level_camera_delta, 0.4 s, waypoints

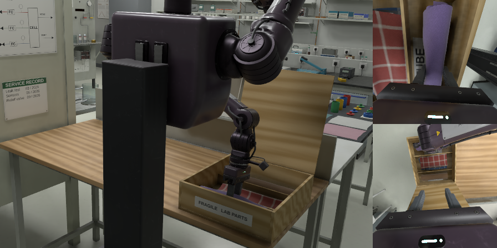R 299 185 1411, -2 100 -3, -82 -1 58, 52. L 185 618 1232, -10 98 -14, -57 -17 -80, 41. Base. Camera 1544, 1 28 96, 100 -4 0

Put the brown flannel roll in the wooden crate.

R500500500 L504513507500500500496 B500500500
